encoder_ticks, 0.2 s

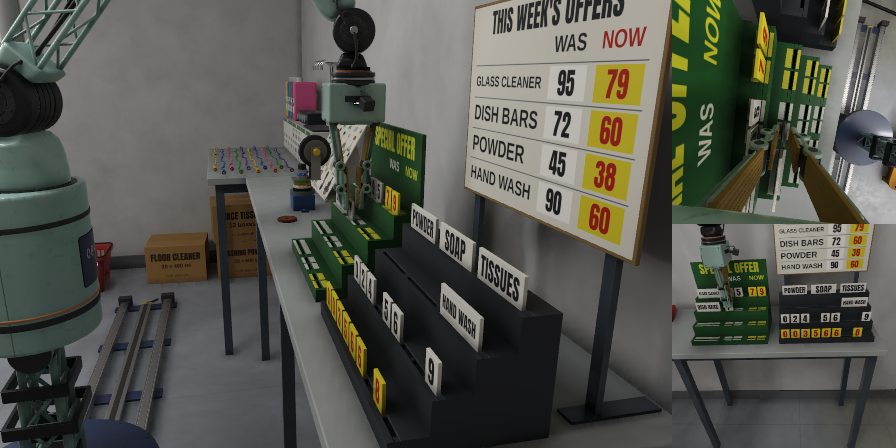R joints 14 36 111 0 33 -104, 715 -176 989, -1 0 -100, -100 1 1, 20. Torso joints 166. Camera 430 -1290 1245, 21 94 -26, 98 -22 0
2211,2452,3314,2044,2429,870,20,166

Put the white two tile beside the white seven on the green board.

2211,2451,3314,2045,2429,870,20,166
